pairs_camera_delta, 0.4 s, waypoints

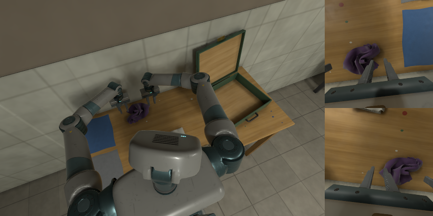R -81 -41 1297, 4 54 84, -93 32 -16, 34. L -281 20 1268, 4 54 84, -93 32 -16, 36. Base. Camera 1168, -4 -54 -84

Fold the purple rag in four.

R: position x=-29 y=+1 z=+62 rotation rx=-0.1 ry=-2.6 rz=-3.8 grip=+6 | L: position x=-34 y=-16 z=+23 rotation rx=+0.3 ry=+2.5 rz=+4.1 grip=+4 | base forward=+0 left=+0 turn_left=+0.0
